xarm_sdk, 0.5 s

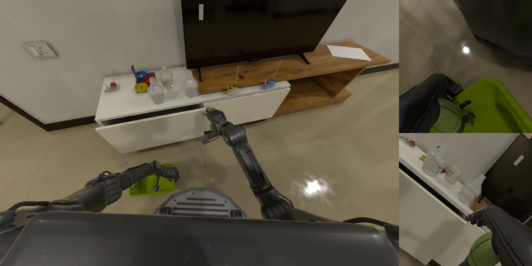R 522 -30 436, 39 16 -91, 84 35 42, 96, tips 15 -12 123, 21 104 125, 4 106 126, -13 107 122, -28 104 102. L 336 187 58, -3 15 -99, -15 98 15, 13, tips 15 -31 124, 21 -59 125, 4 -60 125, -12 -56 122, -28 -58 110. Base. Camera 92 3 973, 57 2 -82, 4 -100 0
right.set_servo_cartesian([521.8, -29.8, 436.0, 154.9, 0.2, 112.5])
right.set_gripper_position(850)
right.move_thumb(15.2, -12.2, 123.0)
right.move_index(20.7, 104.1, 124.8)
right.move_middle(3.7, 105.6, 125.8)
right.move_ring(-12.7, 107.1, 121.6)
right.move_little(-28.1, 104.4, 102.2)
left.set_servo_cartesian([336.4, 186.8, 57.9, 171.2, -0.3, -171.2])
left.set_gripper_position(119)
left.move_thumb(15.1, -30.9, 124.1)
left.move_index(20.9, -59.0, 125.3)
left.move_middle(3.8, -59.8, 125.0)
left.move_ring(-12.3, -55.9, 121.7)
left.move_little(-28.0, -58.1, 109.6)
base.move(0.0, 0.0, 0.0)

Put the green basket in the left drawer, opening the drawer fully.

right.set_servo_cartesian([521.8, -29.6, 436.0, 154.9, 0.2, 112.5])
right.move_thumb(14.9, -12.0, 123.1)
right.move_index(20.8, 106.2, 124.6)
right.move_middle(3.7, 105.8, 125.8)
right.move_ring(-12.8, 106.5, 121.5)
right.move_little(-28.1, 104.3, 102.2)
left.set_gripper_position(5)
left.move_thumb(15.1, -38.4, 124.1)
left.move_index(20.9, -50.9, 125.4)
left.move_middle(3.8, -51.0, 125.1)
left.move_ring(-12.3, -50.9, 121.7)
left.move_little(-27.0, -53.1, 109.6)
base.move(-0.2, 0.0, 0.0)
